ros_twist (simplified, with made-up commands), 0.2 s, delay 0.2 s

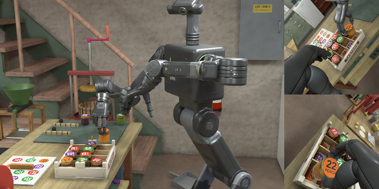R 401 -136 139, 0 -1 -100, 53 85 0, 44, tips 15 16 124, 24 75 125, 6 76 125, -11 42 56, -22 42 51. L 347 149 292, 0 0 -100, -57 82 0, 96, tips 15 12 123, 21 -106 124, 4 -106 125, -13 -107 122, -28 -104 102. Base. Camera 1010 1564 740, -42 -88 -23, -90 44 -2

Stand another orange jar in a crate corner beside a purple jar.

right_twist: {linear: {x: 0.000, y: 0.002, z: -0.123}, angular: {x: 0.00, y: 0.00, z: 0.00}}
right_gripper: {position: 0.029}
right_thumb: {thumb_x: 0.000, thumb_y: 0.000, thumb_z: 0.000}
right_index: {index_x: 0.000, index_y: 0.000, index_z: 0.000}
right_middle: {middle_x: 0.000, middle_y: 0.000, middle_z: 0.000}
right_ring: {ring_x: 0.000, ring_y: 0.000, ring_z: 0.000}
right_little: {little_x: 0.000, little_y: 0.000, little_z: 0.000}
left_twist: {linear: {x: 0.000, y: 0.000, z: 0.000}, angular: {x: 0.00, y: 0.00, z: 0.00}}
left_gripper: {position: 0.096}
left_thumb: {thumb_x: 0.000, thumb_y: 0.000, thumb_z: 0.000}
left_index: {index_x: 0.000, index_y: 0.000, index_z: 0.000}
left_middle: {middle_x: 0.000, middle_y: 0.000, middle_z: 0.000}
left_ring: {ring_x: 0.000, ring_y: 0.000, ring_z: 0.000}
left_little: {little_x: 0.000, little_y: 0.000, little_z: 0.000}
cmd_vel: {linear: {x: 0.000, y: 0.000}, angular: {z: 0.00}}
